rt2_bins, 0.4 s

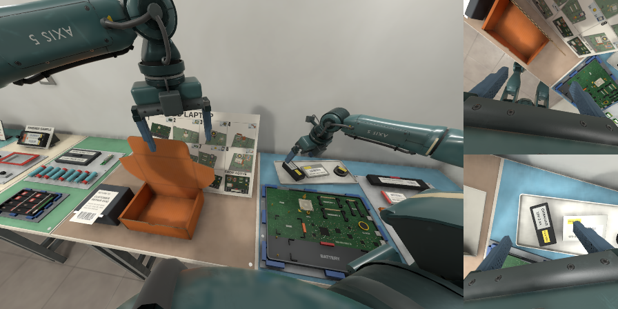R 464 -458 105, 31 4 -95, 1 -100 -4, 110. L 416 -21 327, 0 0 -100, 0 -100 0, 110. Base. Head -20 40. Camera 109 -29 523, 72 -26 -64, -34 -94 0

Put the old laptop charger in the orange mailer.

0 134 129 122 121 126 133 0 128 128 128 128 128 128 0 128 128 128 128 128
